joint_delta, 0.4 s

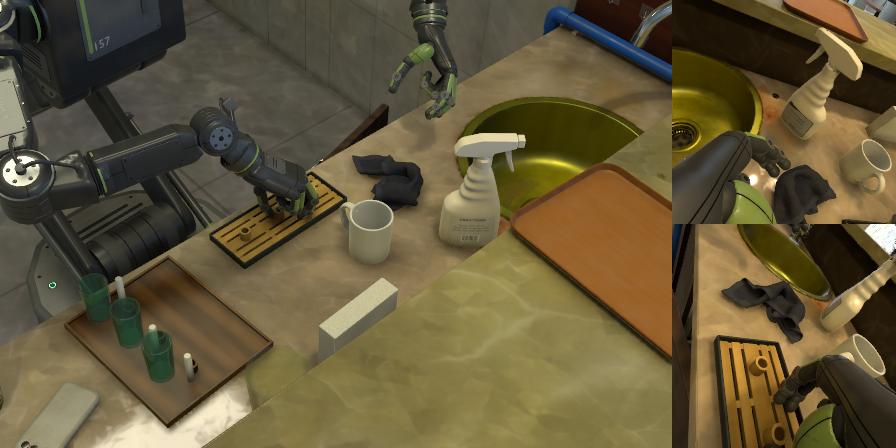R joints 72 26 -81 100 -124 59 -151, 493 27 25, 3 2 -100, 67 74 4, 39, tips 15 19 124, 24 72 125, 6 72 125, -10 41 63, -22 40 57. L joints 52 69 -43 93 101 -56 49, 533 302 142, 0 -81 -59, -94 -20 28, 64, tips 15 -7 124, 24 -86 125, 6 -86 125, -10 -40 66, -21 -39 60. Torso joints 259. Base. Camera 1336 -748 1153, -48 51 -71, 71 70 2

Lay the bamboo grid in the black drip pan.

R502501501500505503498504t501496501i500500500m500500500r500499503l501500502 L500500500500500500500501t500500500i500500500m500501500r500499500l500500499
